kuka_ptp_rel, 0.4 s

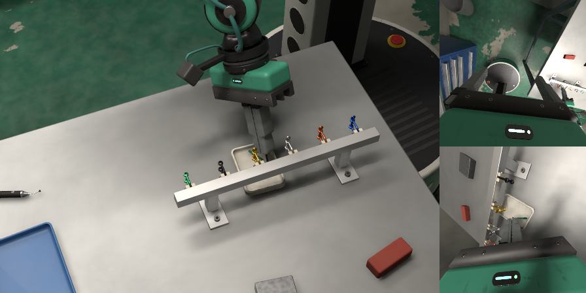R joints 36 114 -68 140 45 -36 -53, 372 -482 36, 53 -5 -84, -79 -38 -48, 1. L joints 115 5 -90 74 -66 99 -109, 574 -73 321, 0 0 -100, 0 -100 0, 110. Torso joints 537. Camera 884 -813 887, -52 26 -82, 47 88 -1

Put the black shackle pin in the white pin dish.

R: PTP_REL {A1 -0.10, A2 -0.04, A3 0.12, A4 -0.07, A5 0.19, A6 0.01, A7 -0.11}
R: GRIP(10.5)
